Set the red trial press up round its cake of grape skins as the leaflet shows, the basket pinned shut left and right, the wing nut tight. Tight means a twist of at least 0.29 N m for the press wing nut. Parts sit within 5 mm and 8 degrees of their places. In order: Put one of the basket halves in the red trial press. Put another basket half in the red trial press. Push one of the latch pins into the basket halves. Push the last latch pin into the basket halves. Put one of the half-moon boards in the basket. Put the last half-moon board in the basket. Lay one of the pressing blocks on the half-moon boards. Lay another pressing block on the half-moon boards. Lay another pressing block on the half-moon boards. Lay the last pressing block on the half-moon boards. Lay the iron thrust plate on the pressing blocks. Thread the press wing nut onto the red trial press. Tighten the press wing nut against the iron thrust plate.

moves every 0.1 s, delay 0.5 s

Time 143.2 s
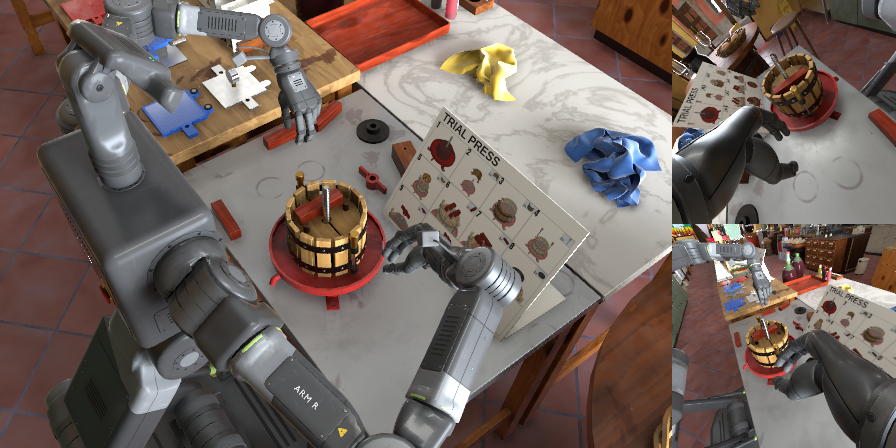C551 R518723411434574511517500599013t515533624i524561625m506561626r490540566l479539560e510706317 L470751524494600495443500582042t515482624i524425626m506425626r490460566l479460559e386693546

L482530541505500493500e493510498
L486530532504500495500
L491528522503500496500
L496518511
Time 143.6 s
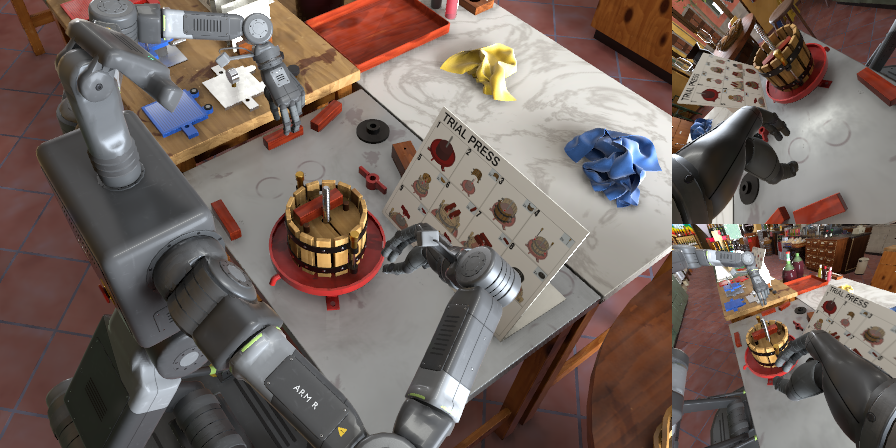C551 R518723411434574511517500599013t515533624i524561625m506561626r490540566l479539560e510706317 L462761543503600502443501582042t515482624i524425626m506425626r490460566l479461560e377697545

L498507505502500499500
hold
hold
L500499499500500500500
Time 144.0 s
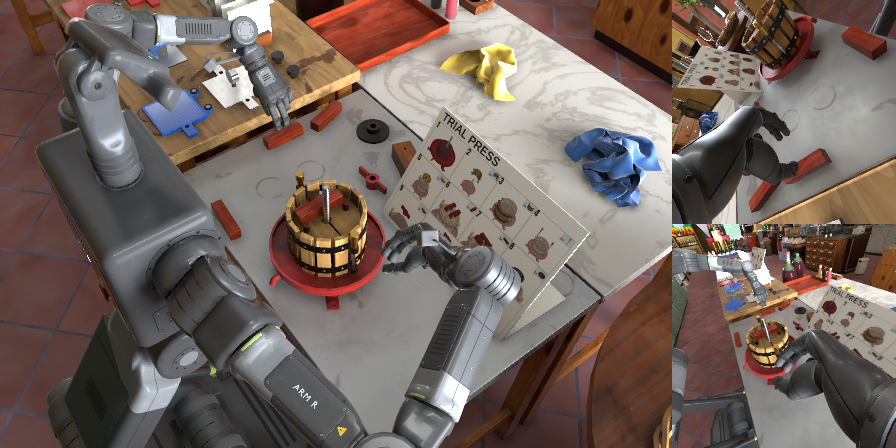C551 R518723411434574511517500599013t515533624i524561625m506561626r490540566l479539560e510706317 L455773560512599508443500582042t515482624i524425626m506425626r490460566l479461560e374701545

hold
hold
hold
hold
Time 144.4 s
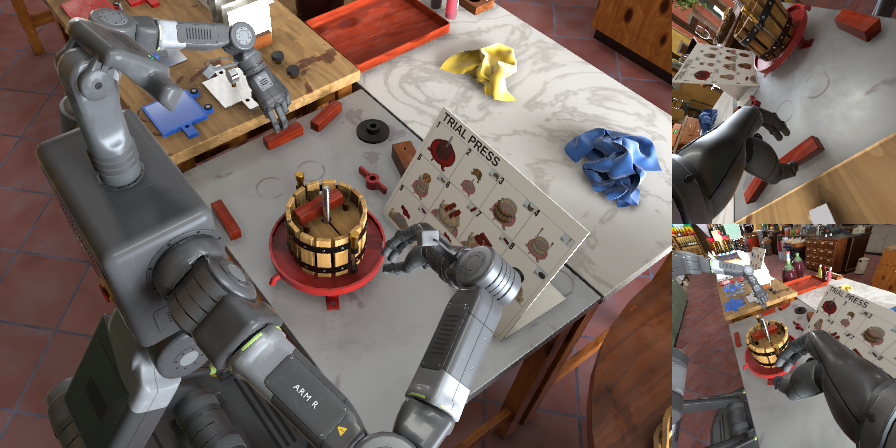C551 R518723411434574511517500599013t515533624i524561625m506561626r490540566l479539560e510706317 L454778563514598510443500582042t515482624i524425626m506425626r490460566l479461560e375703545

L501499499
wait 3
L501509500
L501519501
L502526501
L502523501
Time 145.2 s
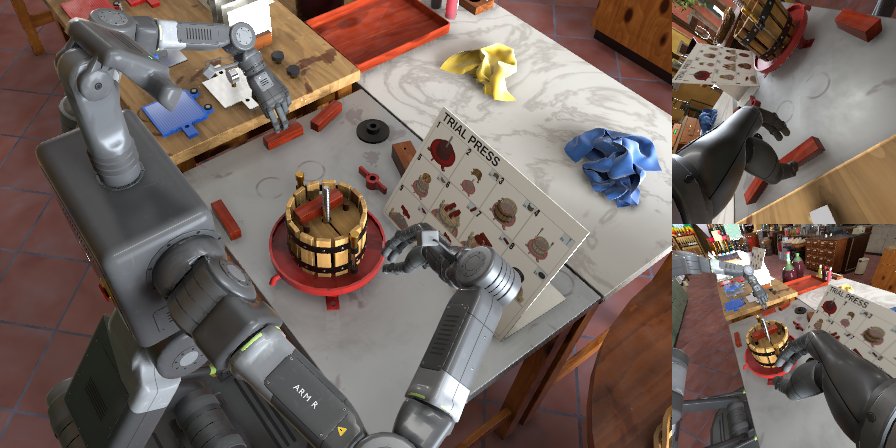C551 R518723411434574511517500599013t515533624i524561625m506561626r490540566l479539560e510706317 L455778562514598510443500582042t515482624i524425626m506425626r490460566l479461560e375703545

L502519500
L501515500t500497500i500503500m500503500
L500509500t500495500i500506500m500505500
L500504500t500495500i500506500m500505500
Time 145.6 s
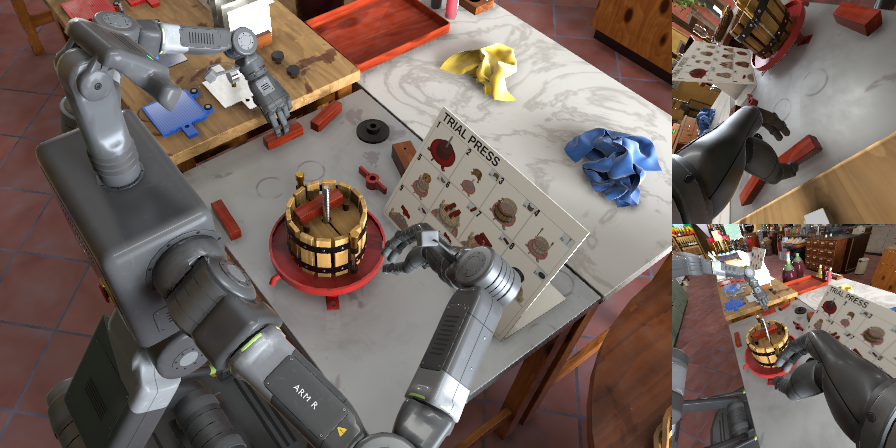C551 R518723411434574511517500599013t515533624i524561625m506561626r490540566l479539560e510706317 L455783563514598510443500582042t515482624i524425626m506425626r490460566l479461560e376704545

Lt500495500i500506500m500506500
Lt500496500i500506500m500505500
Lt500496500i500506500m500506500
Lt500495500i500504500m500506500
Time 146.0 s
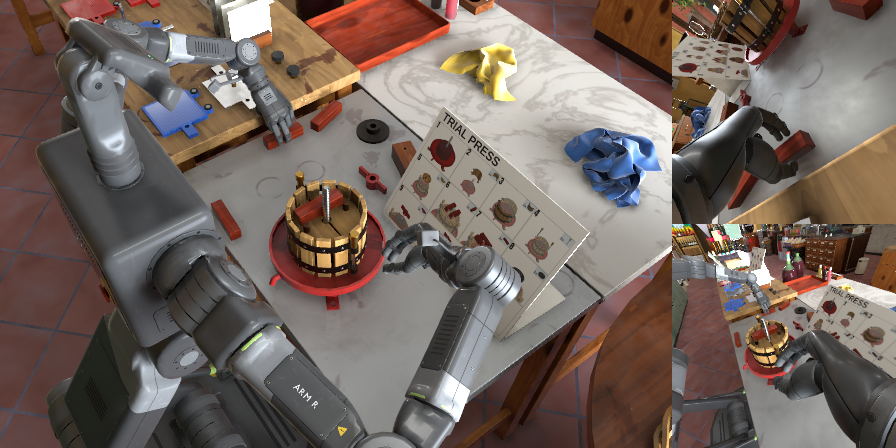C551 R518723411434574511517500599013t515533624i524561625m506561626r490540566l479539560e510706317 L456791563514599510443500582039t515480624i524426626m506426626r490460566l479461560e380709544

Lt500499499i500502499m500501499
Lt501493498i499504498m500502498r500500499l500500499
Lt501487497i499506498m500505498r500500497l500500497
Lt502484496i499508498m500506498l501500497
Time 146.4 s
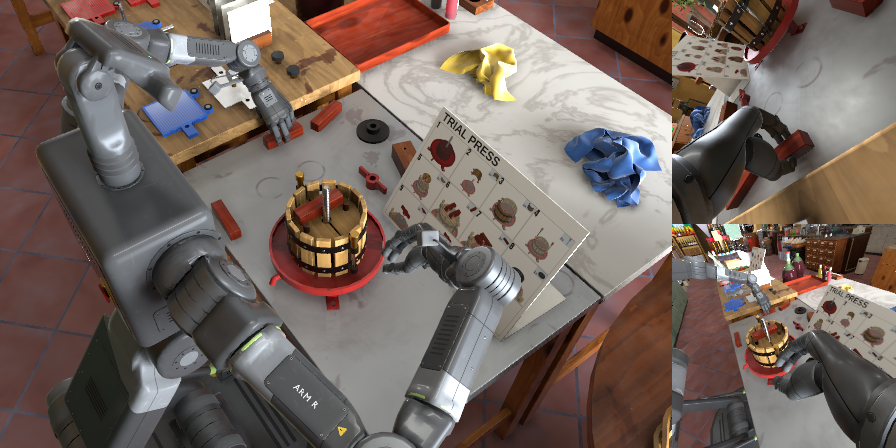C551 R518723411434574511517500599013t515533624i524561625m506561626r490540566l479539560e510706317 L456791563514598510443500582026t515475625i524434626m506433626r490460566l479461560e380709544

L500498500m500506498r500500497
L500497500m500507497r500500497l501499497
L500494500
L499492500r500500497l500500498
L499488500r500499497l500500498
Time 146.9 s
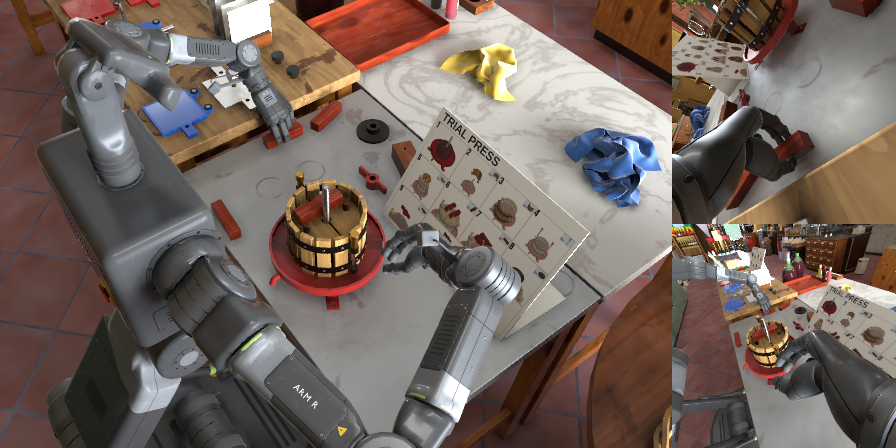C551 R518723411434574511517500599013t515533624i524561625m506561626r490540566l479539560e510706317 L456791563514598510443500582024t515474624i524435625m506435625r490460565l479461558e380709544

L500485499e497491502
L500482499
L500483500r500499498l500499499
L499488500
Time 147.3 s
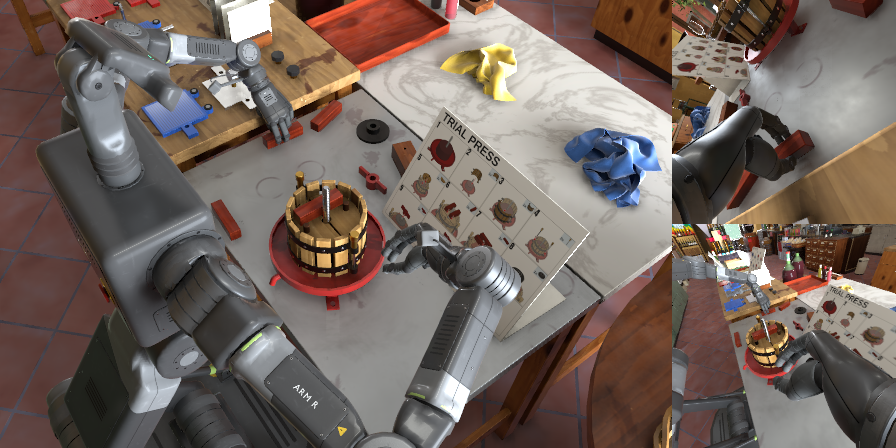C551 R518723411434574511517500599013t515533624i524561625m506561626r490540566l479539560e510706317 L456791563514598510443500582023t515473624i524435625m507435625r490460561l479460555e380709544

hold
Lr500499499l500499499
hold
hold
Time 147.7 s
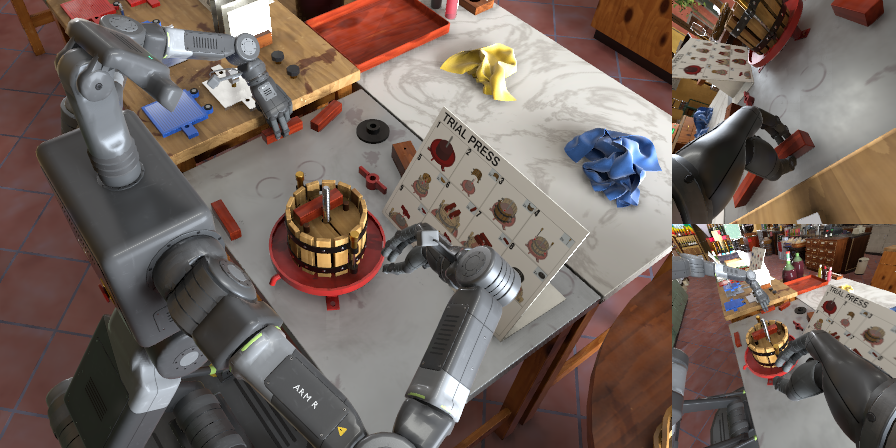C551 R518723411434574511517500599013t515533624i524561625m506561626r490540566l479539560e510706317 L456785563514598510443500582023t515473624i524435625m507435625r490460558l479460553e378706545

L502487494r499499499
L504475487
L508464477
L510463469
L513461462e491483500
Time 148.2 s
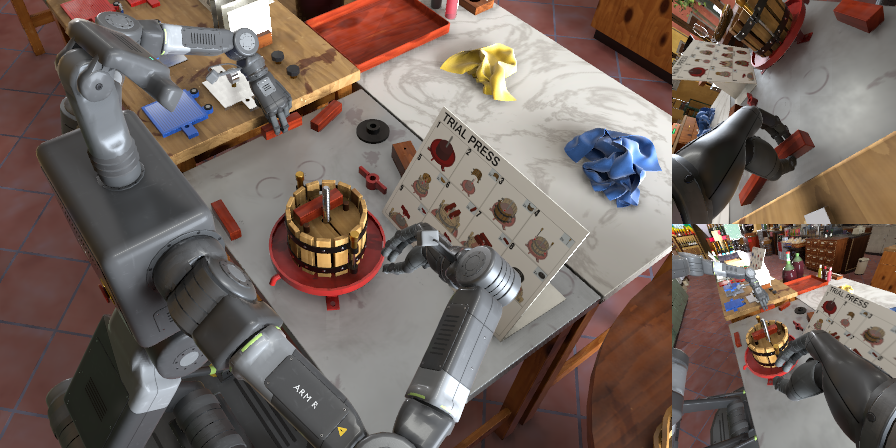C551 R518723411434574511517500599013t515533624i524561625m506561626r490540566l479539560e510706317 L456783563514598510443500582023t515473624i524435625m507435625r490458556l478458551e377705545

L514462458500499500500
L515464455
L515465453
L516466453
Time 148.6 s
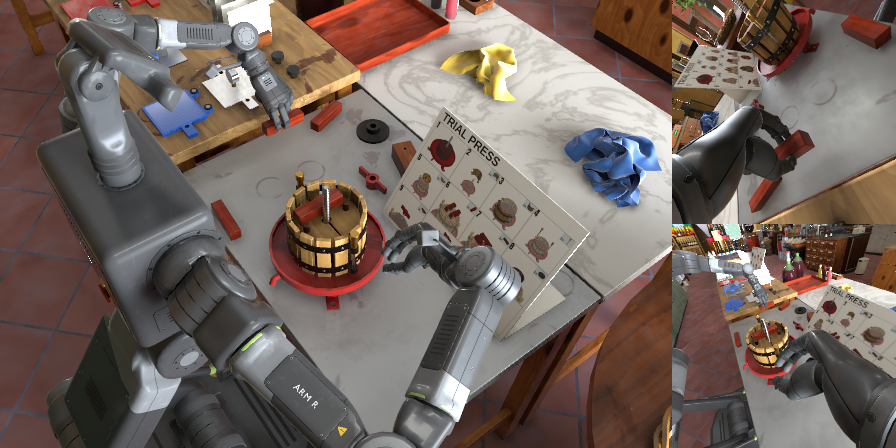C551 R518723411434574511517500599013t515533624i524561625m506561626r490540566l479539560e510706317 L458773557514598510443500582023t515473624i524435625m507435625r490457556l478458551e375702545

L516468453500500500500
L516469451e515488502
L516470452e517485503
L517471451
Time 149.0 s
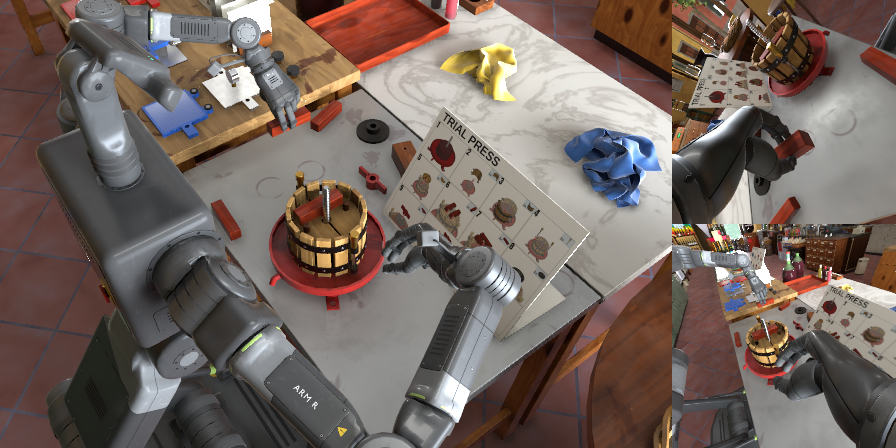C551 R518723411434574511517500599013t515533624i524561625m506561626r490540566l479539560e510706317 L463759541514598511443499582023t515473624i524435625m507435625r489457556l478458551e371696545

L516474450500499500500
L517472450
L516474451
L517475450e537480497
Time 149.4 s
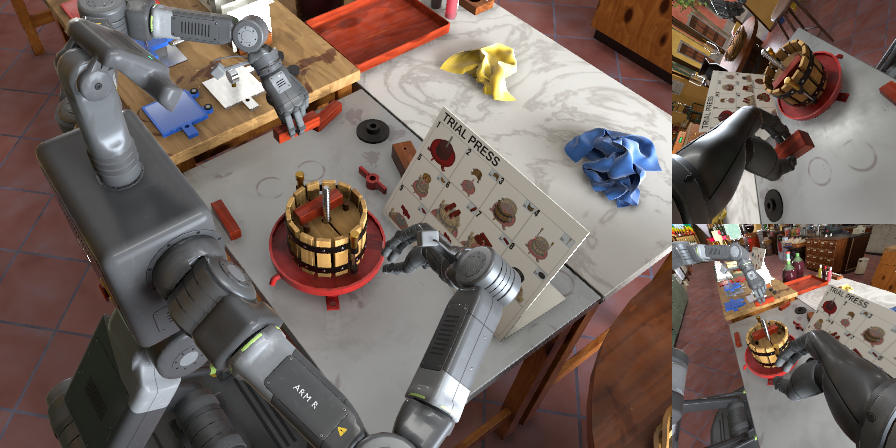C551 R518723411434574511517500599013t515533624i524561625m506561626r490540566l479539560e510706317 L470747522514598511443499582023t515473624i524435625m507435625r489457556l478458551e375693545

L517476449
L517477448500500500500
L517480448
L517482447500499500500e547475483
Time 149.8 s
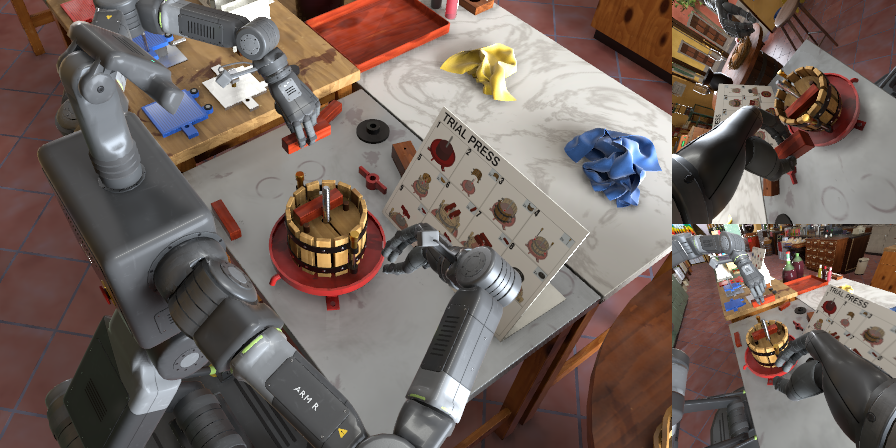C551 R518723411434574511517500599013t515533624i524561625m506561626r490540566l479539560e510707317 L476736502514598512442498581023t515473624i524435625m507435625r489457556l478458551e384687546

L517487448500499500500
L515503454
L511520464
L506535480
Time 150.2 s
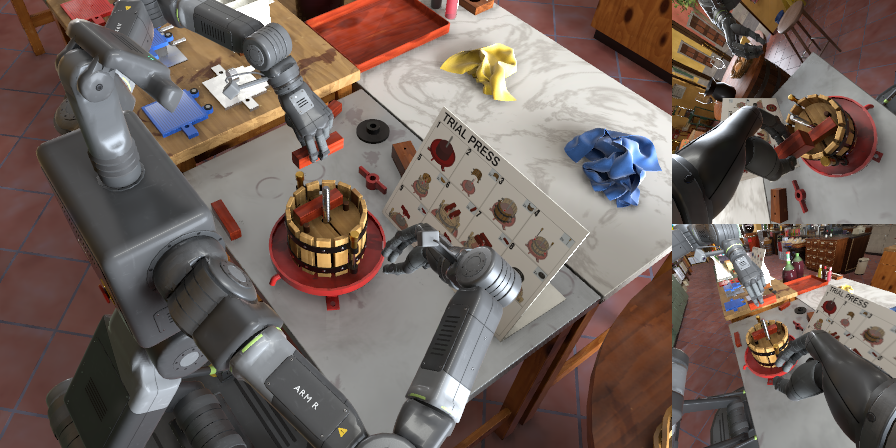C551 R518723411434574511517500599013t515533624i524561625m506561626r490540566l479539560e510706317 L483728482513598512442498581023t515473624i524435625m507435625r489457556l478458551e400679544

L501541493e515516496
L499539500
L498531501
L498518500
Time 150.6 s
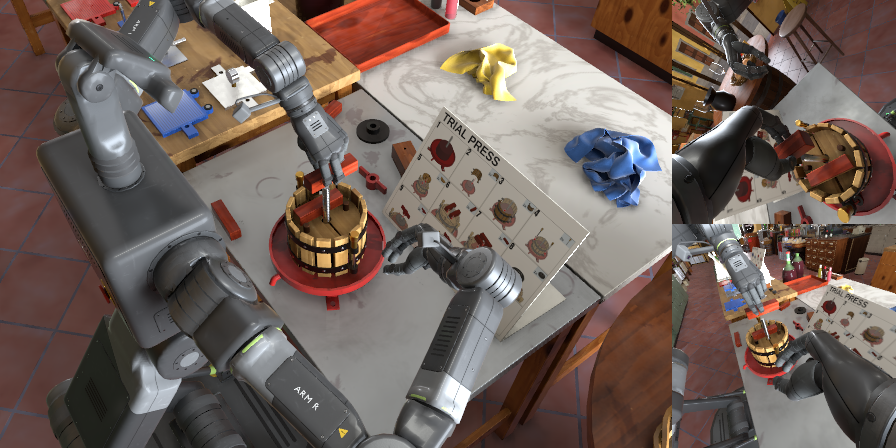C551 R518723411434574511517500599013t515533624i524561625m506561626r490540566l479539560e510706317 L490726463513598513441497581023t515473624i524435625m507435625r489457556l478458551e418671537

L499507500
L499500500
hold
hold
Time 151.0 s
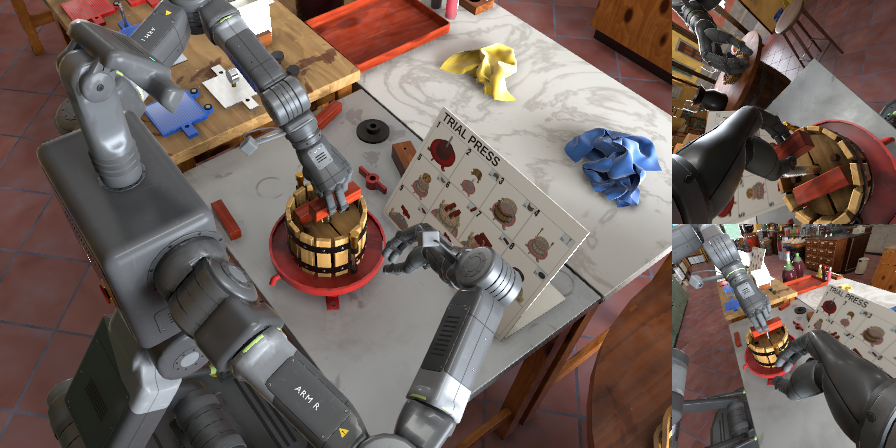C551 R518723411434574511517500599013t515533624i524561625m506561626r490540566l479539560e510706317 L491741459513598512441498581023t515473624i524435625m507435625r489457556l478458551e425676535

hold
hold
hold
hold
L499499502
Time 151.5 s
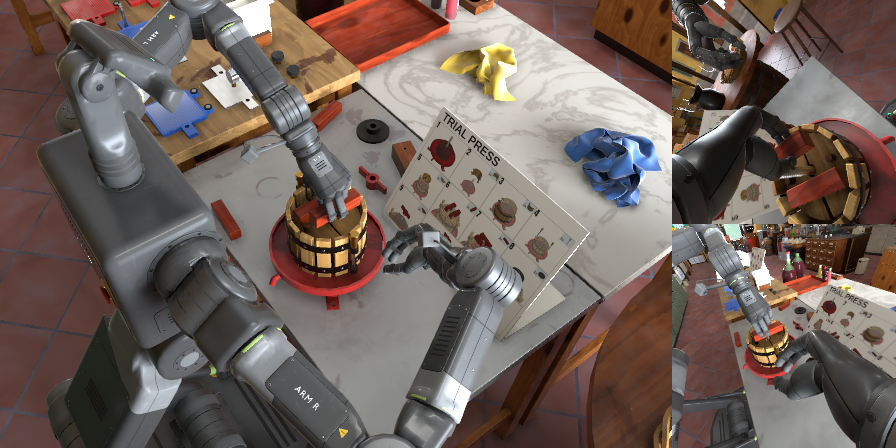C551 R518723411434574511517500599013t515533624i524561625m506561626r490540566l479539560e510706317 L491744459513598512441498581023t515473624i524435625m507435625r489457556l478458551e426679535

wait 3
L498502500
L497505500500500499500
L497508500
L498510501
L499513501
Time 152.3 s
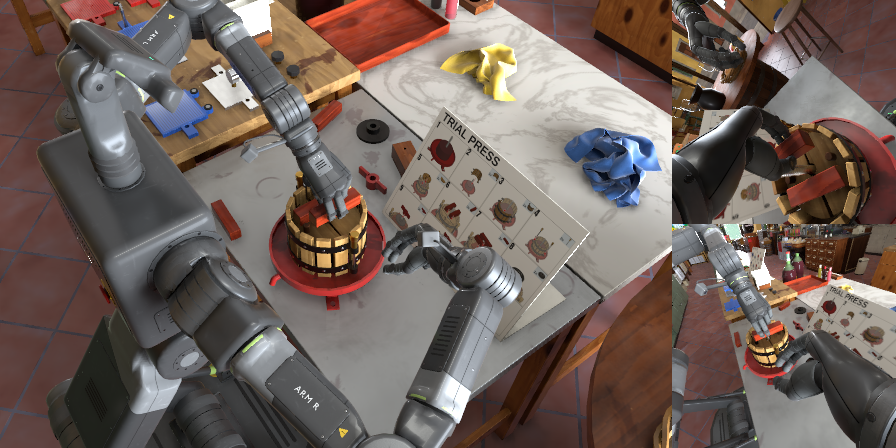C551 R518723411434574511517500599013t515533624i524561625m506561626r490540566l479539560e510706317 L491744460513598512441498581023t515473624i524435625m507435625r489457556l478458551e425679535

L499515500
L499515500
L499515500
L499513501
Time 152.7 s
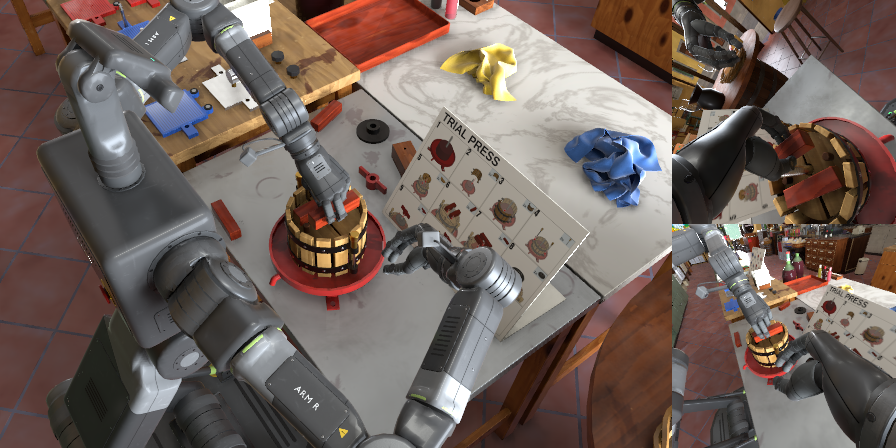C551 R518723411434574511517500599013t515533624i524561625m506561626r490540566l479539560e510706317 L490747460514598512441498581023t515473624i524435625m507435625r489457556l478458551e425681535

L499511501
L499507501
L498504500
hold
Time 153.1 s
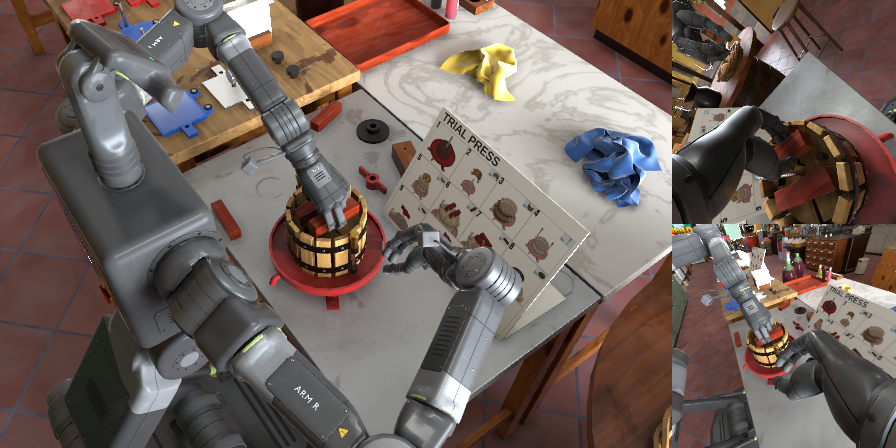C551 R518723411434574511517500599013t515533624i524561625m506561626r490540566l479539560e510706317 L490753460514598512441498581023t515473624i524435625m507435625r489457556l478458551e426684536

hold
hold
Lt500489498i499506499m499505499
L499499501500501500500t500496499i500502499m500502499
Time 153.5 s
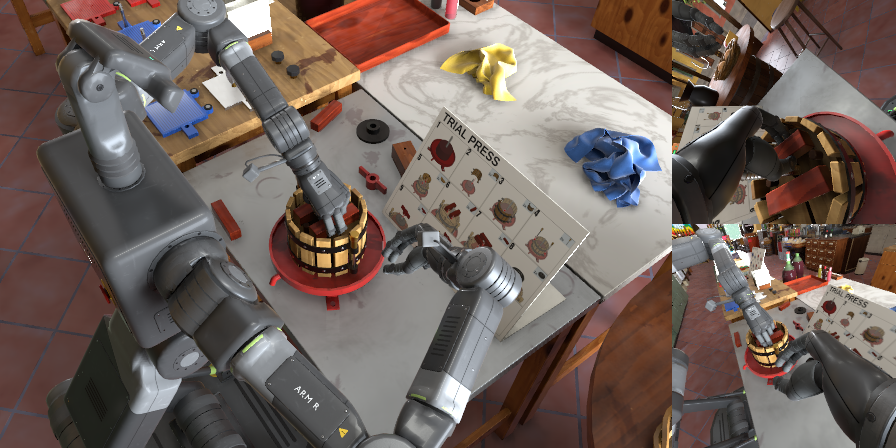C551 R518723411434574511517500599013t515533624i524561625m506561626r490540566l479539560e510706317 L491757460514598512441498581023t515473624i524435625m507435625r489457556l478458551e427688536

Lt500501500i500499500m500499500
Lt500501500
Li500499500m500499500
L499496500
L499485500e500487499
L499470500
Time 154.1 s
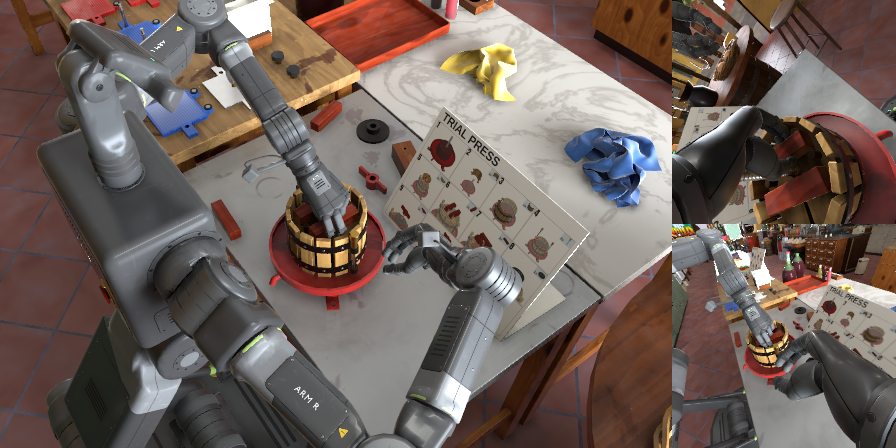C551 R518723411434574511517500599013t515533624i524561625m506561626r490540566l479539560e510706317 L490757460514598512442498581024t515474624i524435625m506435625r489457556l478458551e427688536

L499456502500499499500
L499450506501499499500t500499500i500498500m500499500r500500503l501502502
L497454522503498497500r500501504l501503503
L494464539505496494500t500501500i500497500m500497500r500502507l500502505
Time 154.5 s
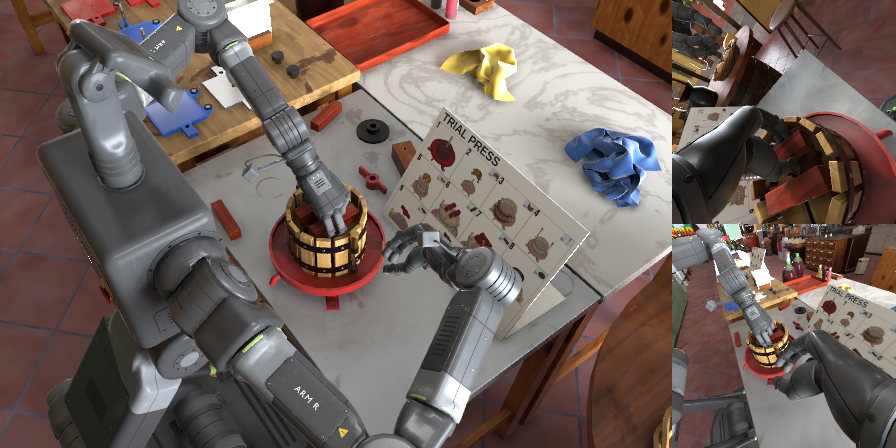C551 R518723411434574511517500599013t515533624i524561625m506561626r490540566l479539560e510706317 L490756460514598512442498581027t515476624i524434625m506433625r489457556l478458551e427688536

L493476553506495492500t498509500i500493500m500492500e453490516
L492485559506495492500t499508500r500499503l501500503e451498515
L493493560506495493500t500505500r500500502l501500502e453505513
L493499560506495493500r500500502l501500502e454511511
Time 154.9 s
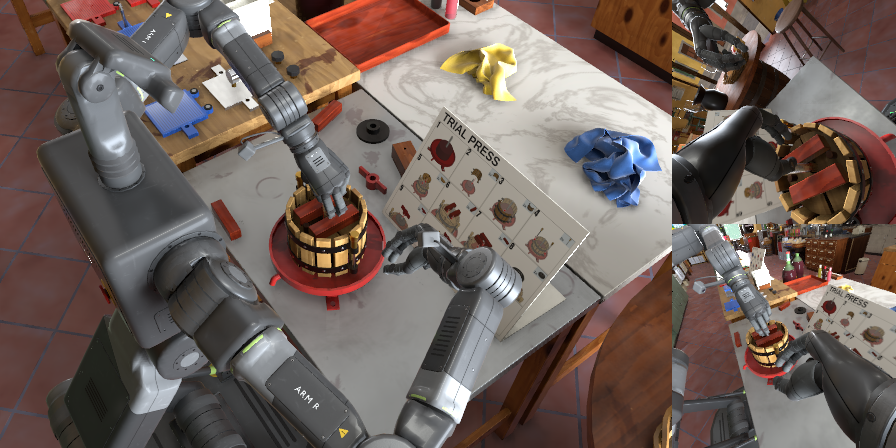C551 R518723411434574511517500599013t515533624i524561625m506561626r490540566l479539560e510706317 L490740461515598513441498581027t516475624i524433625m506433625r490458558l478460552e424678536

L493504559506496493500r500501502e456512508
L493506559506496493500l500500502
L493510559506496494500
L493513560506496494500
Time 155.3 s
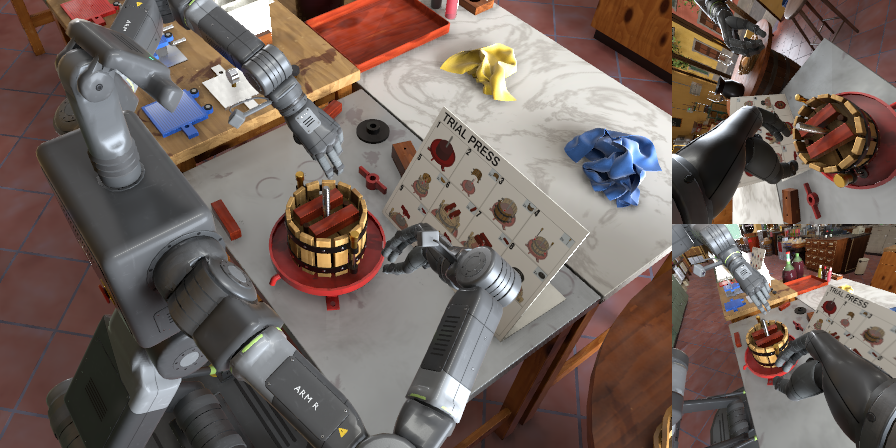C551 R518723411434574511517500599013t515533624i524561625m506561626r490540566l479539560e510706317 L488731481524595521436499577041t515481624i524426625m506425625r490459563l479461557e407674541

L494515558506496494500
L494518557506496494500
L494521555506496494500e478511498
L494523555507496494500
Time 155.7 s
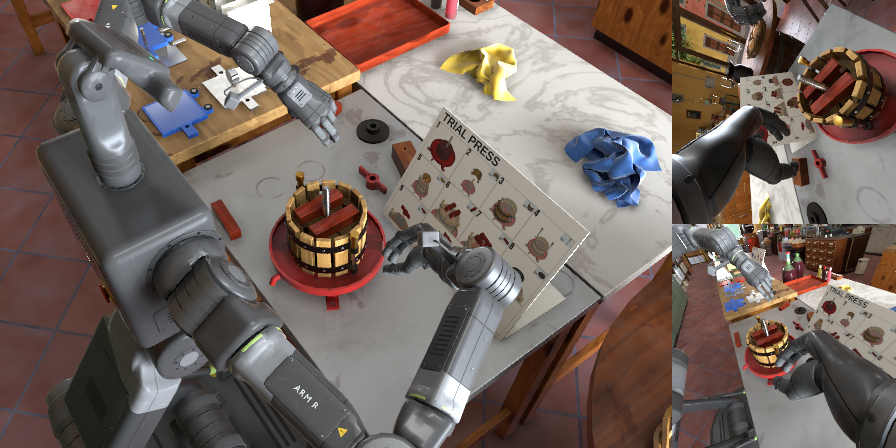C551 R518723411434574511517500599013t515533624i524561625m506561626r490540566l479539560e510706317 L486733505531590530432499573042t515482624i524425625m507425625r490460566l479461559e390679545

L494526554507496494500
L495529552506496494500
L495533550506496495500
L496535548506496495500
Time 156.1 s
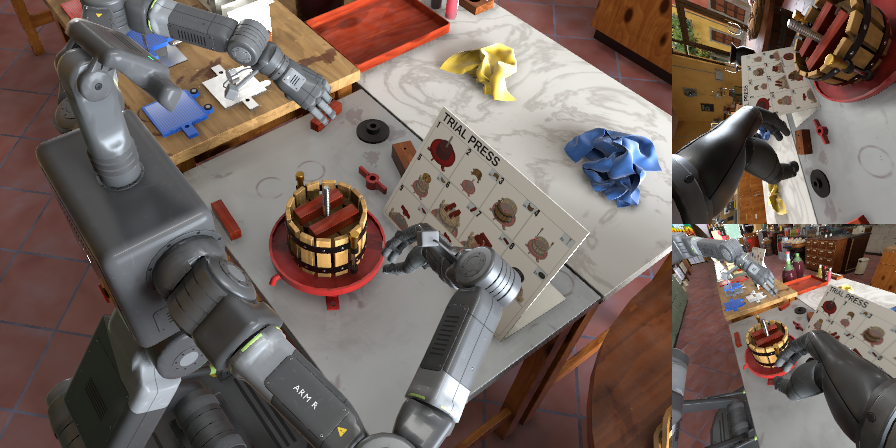C551 R518723411434574511517500599013t515533624i524561625m506561626r490540566l479539560e510706317 L484739528536585539428500569042t515482624i524425625m506425625r490460566l478461560e378685545

L496538545506496495500
L497541542506497495500e508514501
L498543537506497496500e512519501
L499542532505497496500e509529499
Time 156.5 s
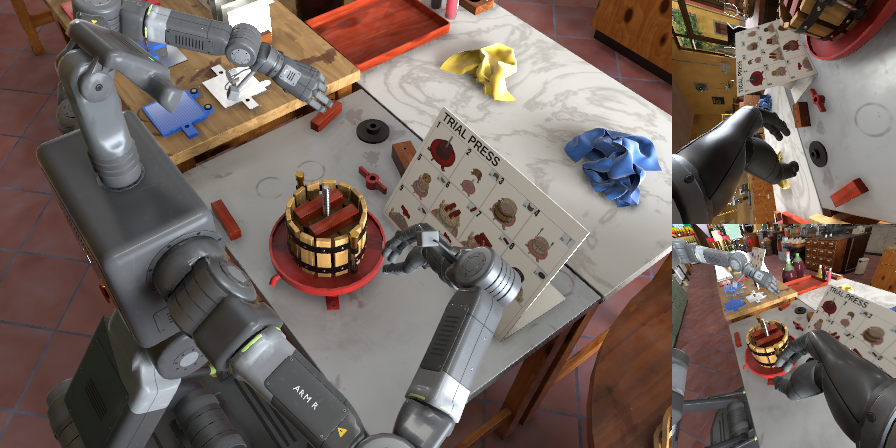C551 R518723411434574511517500599013t515533624i524561625m506561626r490540566l479539560e510706317 L483750549540578547424500565042t515482624i524425625m506425625r490460566l478461560e372690545

L501540525504498497500
L501535519503498498500
L501522511
L500509504501500499500
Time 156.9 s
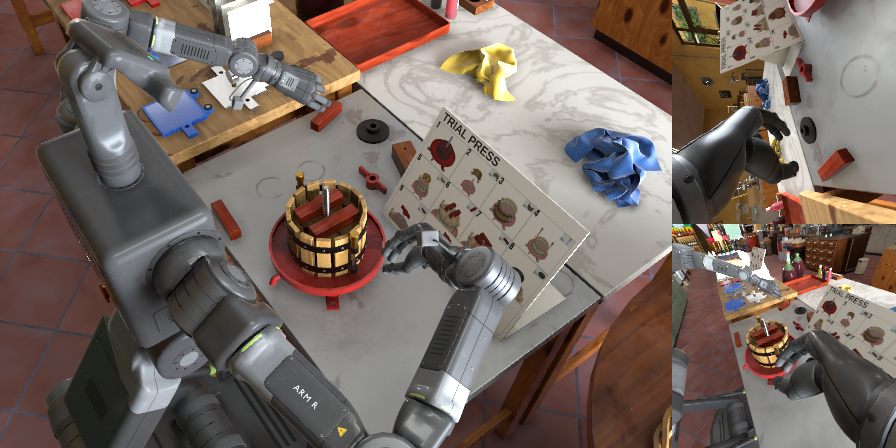C551 R518723411434574511517500599013t515533624i524561625m506561626r490540566l479539560e510706317 L482765567543572555421500561042t515482624i524425625m506425625r490460566l478461560e373696545

hold
hold
hold
hold
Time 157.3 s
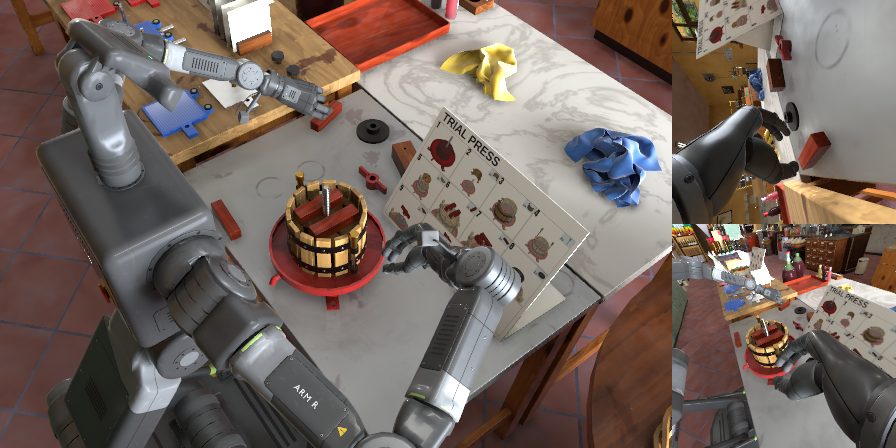C551 R518723411434574511517500599013t515533624i524561625m506561626r490540566l479539560e510706317 L482780576543568560419500559042t515482624i524425625m506425625r490460566l478461560e376709544

hold
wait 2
L500499499
hold
hold
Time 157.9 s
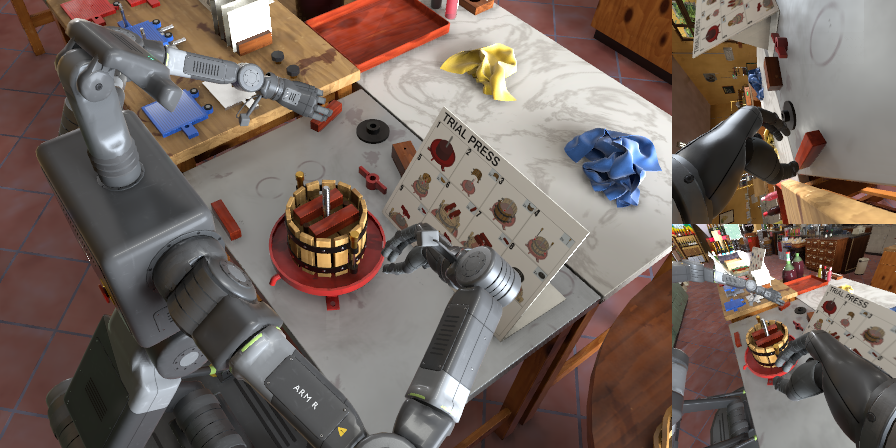C551 R518723411434574511517500599013t515533624i524561625m506561626r490540566l479539560e510706317 L482781577544567560419500559042t515482624i524425625m506425625r490460566l478461560e376713543

hold
L502508504
L505517507
L505523509
L505521509
L504517508
L504512505t500497500i500503500m500503500
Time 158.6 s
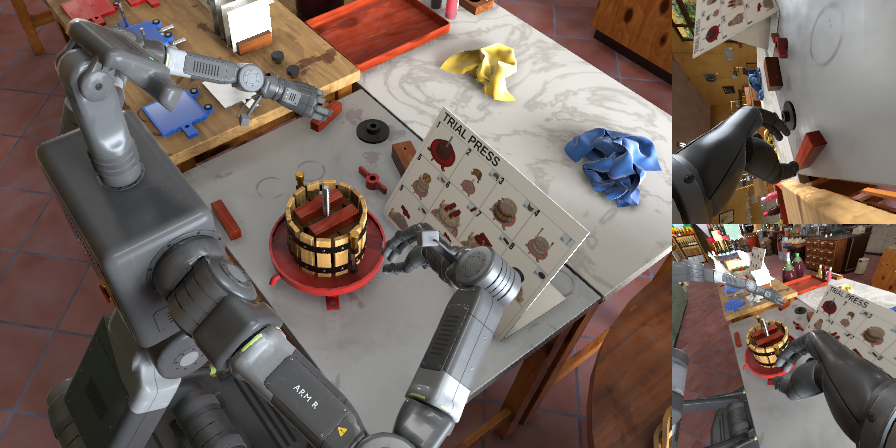C551 R518723411434574511517500599013t515533624i524561625m506561626r490540566l479539560e510706317 L482781576544567560419500559042t515482624i524425625m506425625r490460566l478461560e376712543

L502507503t500495500i500505500m500505500
L501504501t500495500i500505500m500505500
Lt500495500i500506500m500505500
Lt500496500i500506500m500505500
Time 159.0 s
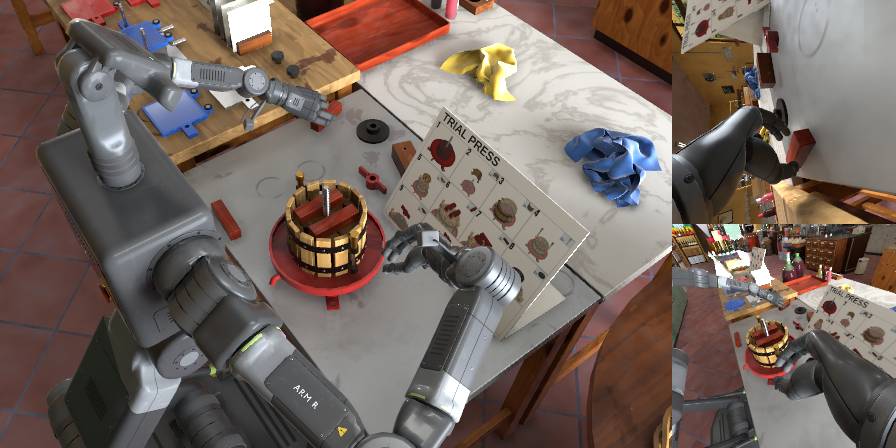C551 R518723411434574511517500599013t515533624i524561625m506561626r490540566l479539560e510706317 L484789580544567560419500559042t515482624i524425625m506425625r490460566l478461560e380722541

Lt500496500i500506500m500505500
Lt500495500i500506500m500505500
Lt499500500i499500500m500505500
Lt500495499i499503499m500502499
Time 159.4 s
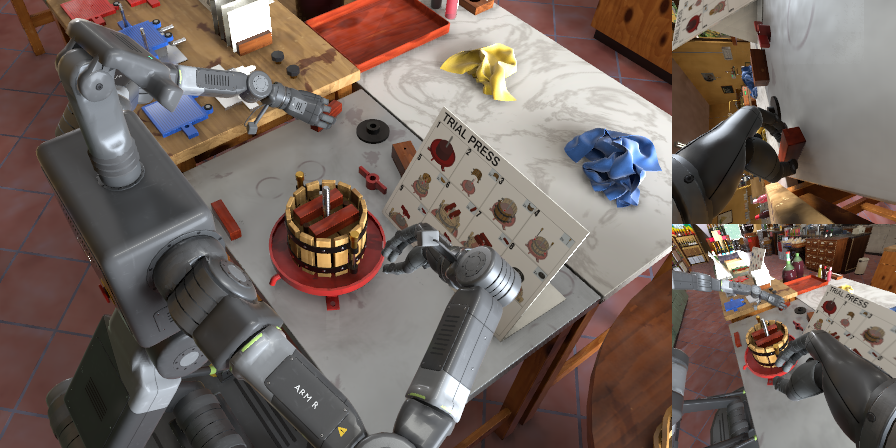C551 R518723411434574511517500599013t515533624i524561625m506561626r490540566l479539560e510706317 L485792581544567560419500559033t515478624i524430625m506429625r490460566l478461560e382726539

Lt501489497i499505498m500503498r500500498l501499498
Lt502483495i499508497m499505497r500500497
L500498500t501484496i499508498l501500497
L500497500m499507497r500500497l501500497
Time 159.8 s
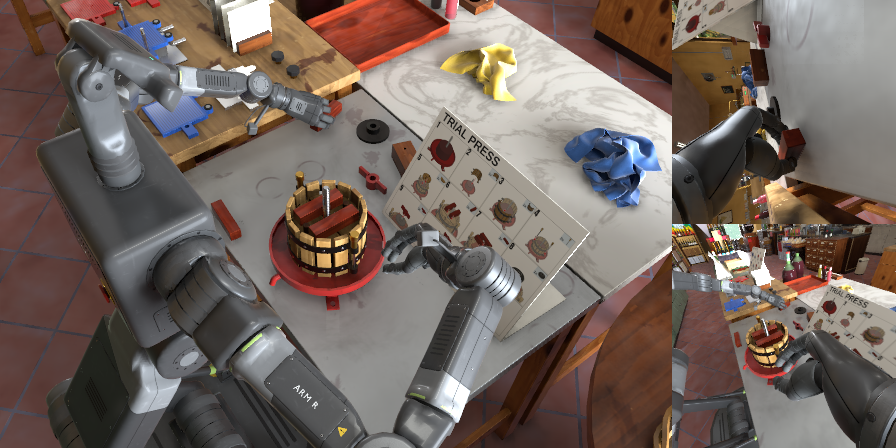C551 R518723411434574511517500599013t515533624i524561625m506561626r490540566l479539560e510706317 L485793581544567560419500559025t515475625i524435626m507435626r490460566l478461560e382726539

L500494500i499509498r500500497
L499492500r500500497l500500498
L499488500m500507498r500499497l500500498
L499485500
L499483500r500499497l500499498e497483506
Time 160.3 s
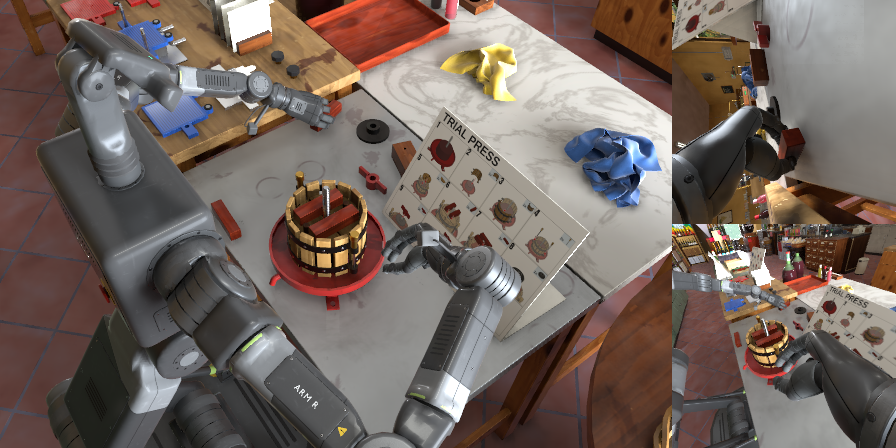C551 R518723411434574511517500599013t515533624i524561625m506561626r490540566l479539560e510706317 L485792581544567560419500559023t515473624i524435626m506435625r490460563l479461557e382726539

L500482499
L500488500
L500494499r500499499l500499499
hold
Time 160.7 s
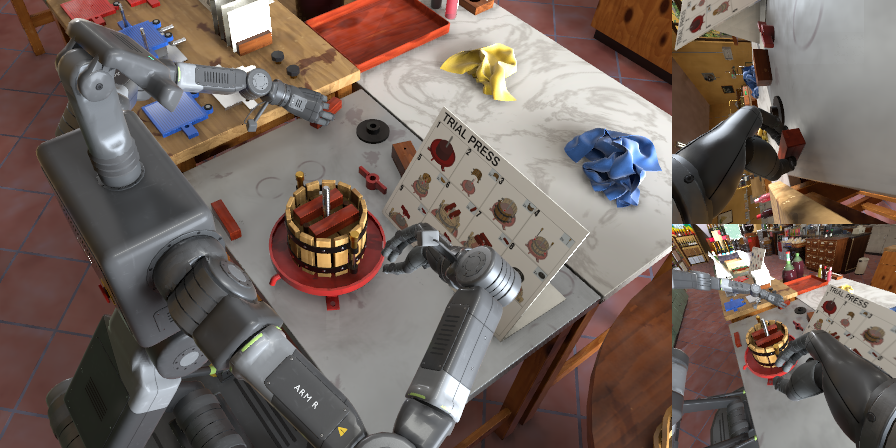C551 R518723411434574511517500599013t515533624i524561625m506561626r490540566l479539560e510706317 L485789581544567560419500559023t515474624i524436626m506435625r490459559l479460554e381724540

hold
Lr500499499l500499499
hold
hold
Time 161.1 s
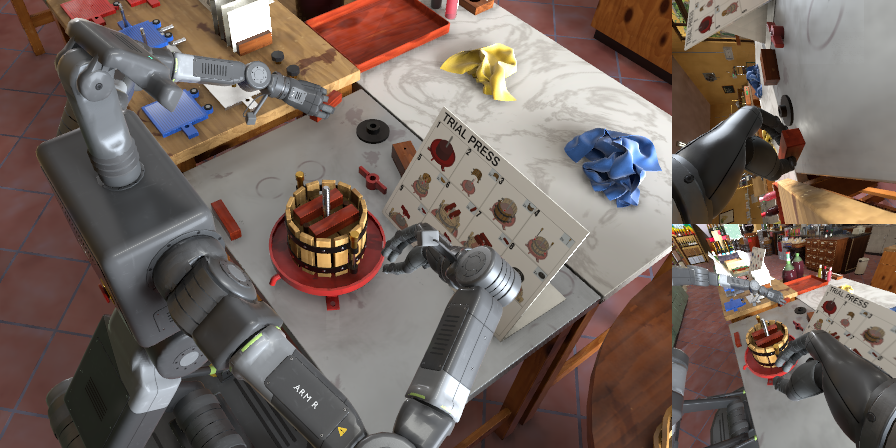C551 R518723411434574511517500599013t515533624i524561625m506561626r490540566l479539560e510706317 L485784581544567560419500559023t515474624i524436626m506435625r490459557l478459552e380718542

L499488492500505500500
L498478483500511500500
L497471474500516499500
L497473467500519499500
L496473462500521499500
L497474460500521500500
